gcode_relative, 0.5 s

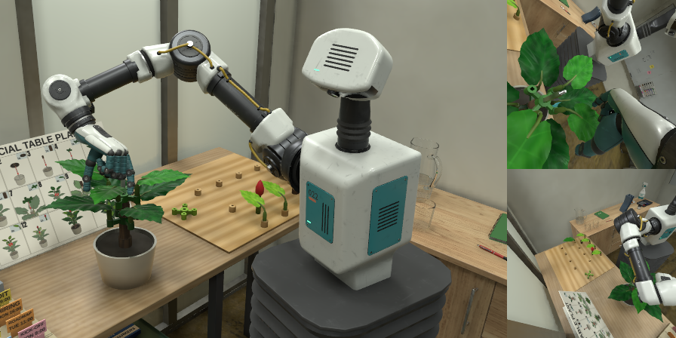R 406 -337 288, 17 25 -95, -76 64 4, 56, tips 15 -2 125, 15 95 126, 6 43 73, -10 40 65, -21 39 59. Base. Camera 769 722 823, -53 -75 -40, -83 55 6

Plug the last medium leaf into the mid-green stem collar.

G91 G1 X0.0 Y-0.3 Z31.9 A0.0 B0.0 C0.0 S56.3
M100 (ring) 0.0 -0.3 1.2
